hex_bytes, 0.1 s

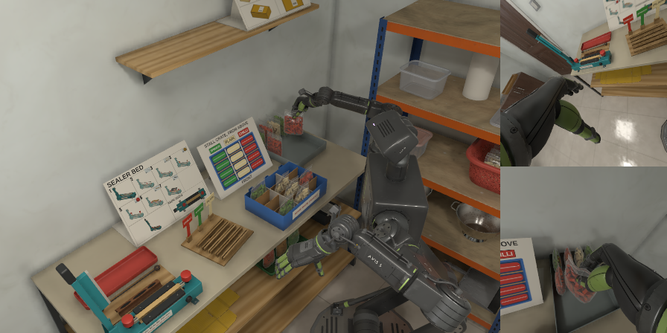R 174 1102 1877, -47 88 1, -19 -11 97, 2, tips 15 37 125, 21 54 125, 4 54 125, -10 40 66, -21 39 59. L 109 1016 847, 0 100 0, 99 0 -15, 96, tips 15 12 123, 21 -106 124, 4 -106 125, -13 -107 122, -28 -104 102. Base. Camera 1361, -2 60 80, 100 4 0

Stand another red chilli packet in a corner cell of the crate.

84974483E85F816738FFF800800800800800800800800800800800800800800800800800800800800800000800800800800800800800800800800800800800800800800800800
